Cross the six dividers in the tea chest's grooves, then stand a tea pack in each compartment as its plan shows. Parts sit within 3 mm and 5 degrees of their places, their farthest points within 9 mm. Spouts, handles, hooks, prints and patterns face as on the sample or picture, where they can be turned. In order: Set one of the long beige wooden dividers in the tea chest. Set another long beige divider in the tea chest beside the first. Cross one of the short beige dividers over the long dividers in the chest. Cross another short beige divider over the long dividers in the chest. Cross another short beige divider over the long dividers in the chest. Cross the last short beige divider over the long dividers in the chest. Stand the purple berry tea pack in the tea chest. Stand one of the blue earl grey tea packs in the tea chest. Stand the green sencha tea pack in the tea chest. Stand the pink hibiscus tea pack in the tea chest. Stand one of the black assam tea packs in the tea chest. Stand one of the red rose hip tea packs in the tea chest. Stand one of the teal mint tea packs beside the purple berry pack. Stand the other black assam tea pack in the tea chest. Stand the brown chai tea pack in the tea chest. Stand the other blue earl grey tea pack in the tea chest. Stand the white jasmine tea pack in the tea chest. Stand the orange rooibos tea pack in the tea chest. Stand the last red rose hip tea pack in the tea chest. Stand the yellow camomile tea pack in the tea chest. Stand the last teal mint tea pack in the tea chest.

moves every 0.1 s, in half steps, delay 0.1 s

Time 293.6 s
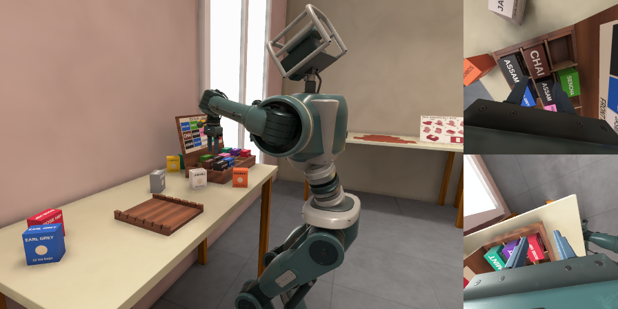C513 R542567632500600501582500443051e611512603 L477570566500600500448500585050e480507492

B510520452
B507513467
B503505485
hold
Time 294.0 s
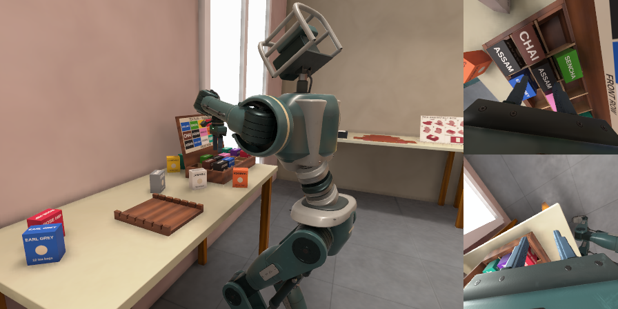C513 R552567631500600501575500434051e619512595 L481570572500600500457500590050e476507498

hold
hold
hold
hold
L488492476500500500509
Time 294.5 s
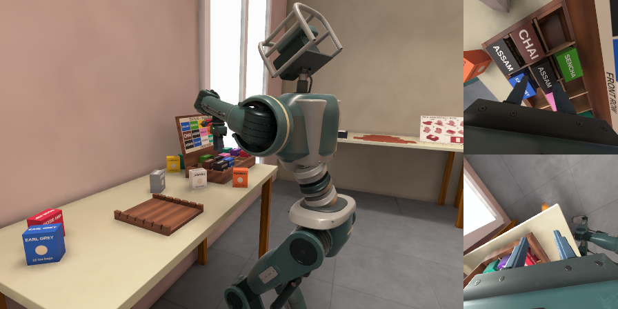C513 R552567631500600501576500435051e618511595 L481570572500600500457500590050e476507498

L473484449500502500500
L459484424
L455492412500502500500
L451496404498502499500
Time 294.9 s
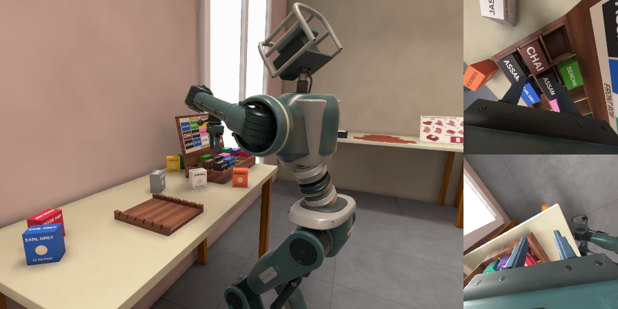C513 R552567631500600501576500435051e618511595 L475568560500600500458500591059e463501485

L449498403498504499500
L447500403
L449500405500504500500
L449500403
